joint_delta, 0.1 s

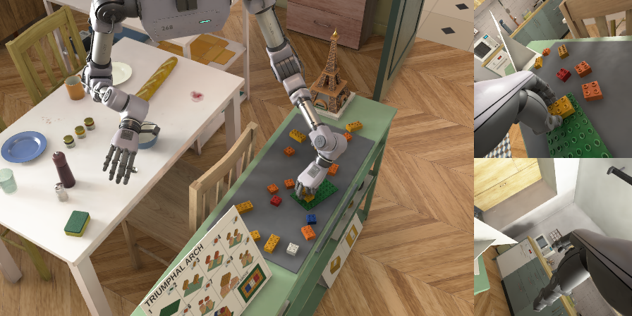R joints -17 17 137 152 53 -161, 453 -291 1193, 54 -45 -71, 79 -1 61, 96, tips 15 -12 123, 26 105 124, 5 106 125, -16 106 122, -40 102 103. L joints 4 19 66 59 -66 -89, 384 328 836, 0 0 -100, -40 91 0, 25, tips 14 -27 124, 22 -67 125, 5 -67 125, -12 -42 56, -28 -39 51. Torso joints 693. Base. Camera 1556 -209 2356, -67 16 -72, 26 97 -3

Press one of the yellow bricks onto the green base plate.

R500500500500500500500 L514498478504500496485t506459480i498524491m500521490r500501500l500500500 B500500500
